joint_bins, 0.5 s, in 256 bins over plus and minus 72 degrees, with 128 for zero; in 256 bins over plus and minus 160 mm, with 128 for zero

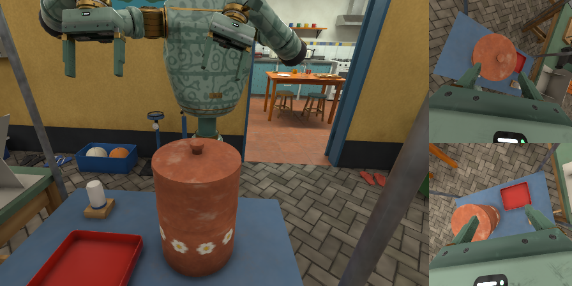R joints 82 66 -63 107 109 -114 98, 493 -383 556, 40 -11 -91, -39 -92 -6, 101. L joints 73 0 -55 90 89 -118 -74, 493 -94 554, 39 -35 -85, -15 -94 31, 81. Torso joints 490. Base. Camera 1029 -272 628, -86 26 -44, 28 96 2

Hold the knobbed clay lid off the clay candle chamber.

130 126 127 124 128 126 133 234 145 108 129 91 127 133 61 181 128 128 128 128
